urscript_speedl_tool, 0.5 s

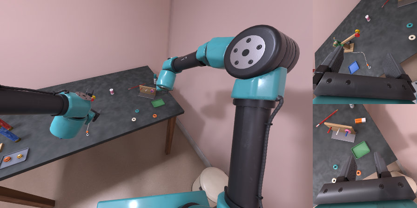R 48 498 631, 0 76 65, 100 -4 4, 44. L -326 439 408, -17 50 85, 77 61 -21, 94. Camera 703, 0 71 70, 100 0 0

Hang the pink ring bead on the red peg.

speedl(in_tool([0.063, -0.108, 0.186, 0.03, -0.31, 0.61]), a=5) # right
rq_move(136) # right
speedl(in_tool([0.000, 0.000, 0.000, 0.00, 0.00, 0.00]), a=5) # left
rq_move(0) # left
